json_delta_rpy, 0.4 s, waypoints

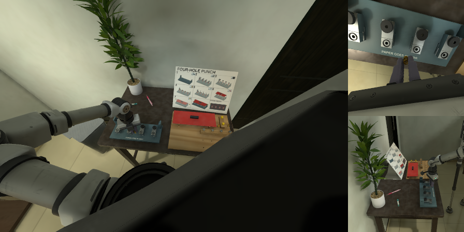R 658 11 88, 0 -1 -100, -15 -99 1, 12. Camera 235 -35 703, 53 -28 -80, -47 -88 0

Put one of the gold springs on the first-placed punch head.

{"arm": {"position": {"x": 70.7, "y": 78.2, "z": -4.5}, "rotation": {"roll": 0.2, "pitch": -0.4, "yaw": 2.4}, "grip": 0.07}}
